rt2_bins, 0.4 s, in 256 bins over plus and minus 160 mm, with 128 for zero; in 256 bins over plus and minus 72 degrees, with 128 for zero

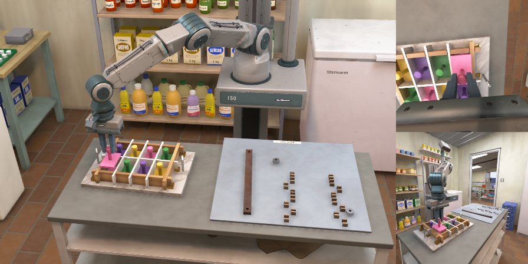R 580 -440 115, 0 0 -100, -5 -100 0, 18. Base. Camera 1835 69 1009, -83 -14 -54, -14 99 -3

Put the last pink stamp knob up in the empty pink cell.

0 129 129 124 128 128 128 255 128 128 128
